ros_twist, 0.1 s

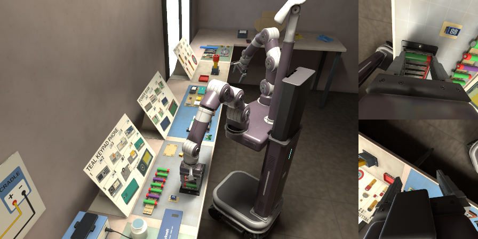R 400 -375 946, 36 -19 -91, -82 41 -41, 94. L 43 607 842, 1 0 -100, 87 49 1, 64. Base. Camera -509 1263 1795, 57 -60 -56, -74 -67 -2

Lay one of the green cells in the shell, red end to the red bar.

right_twist: {linear: {x: 0.000, y: 0.000, z: 0.000}, angular: {x: 0.00, y: 0.00, z: 0.00}}
right_gripper: {position: 0.094}
left_twist: {linear: {x: 0.003, y: 0.001, z: -0.005}, angular: {x: -0.02, y: 0.01, z: 0.00}}
left_gripper: {position: 0.054}
cmd_vel: {linear: {x: 0.000, y: 0.000}, angular: {z: 0.00}}
